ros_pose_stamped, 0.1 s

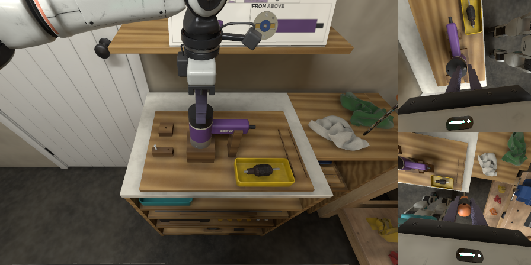R 403 -373 391, 0 0 -100, 0 -100 0, 32. L 463 -4 231, 0 0 -100, -100 0 0, 20. Base. Head 0 52. Camera 145 0 564, 62 0 -79, 0 -100 0
right_pose: {position: {x: 0.4031, y: -0.3733, z: 0.3908}, orientation: {x: 1.000, y: -0.001, z: 0.001, w: 0.000}}
right_gripper: {position: 0.0325}
left_pose: {position: {x: 0.4625, y: -0.0043, z: 0.2310}, orientation: {x: -0.706, y: 0.708, z: -0.002, w: 0.001}}
left_gripper: {position: 0.0200}
base: {forward: 0.0000, left: 0.0000, turn_left: 0.000}
head: {pan: 0.002, tilt: 0.907}

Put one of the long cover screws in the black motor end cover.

right_pose: {position: {x: 0.4033, y: -0.3732, z: 0.3908}, orientation: {x: 1.000, y: -0.001, z: 0.000, w: 0.000}}
right_gripper: {position: 0.0001}
left_pose: {position: {x: 0.4627, y: -0.0043, z: 0.2308}, orientation: {x: -0.706, y: 0.709, z: -0.003, w: 0.000}}
left_gripper: {position: 0.0232}
base: {forward: 0.0000, left: 0.0001, turn_left: 0.000}
head: {pan: 0.002, tilt: 0.905}
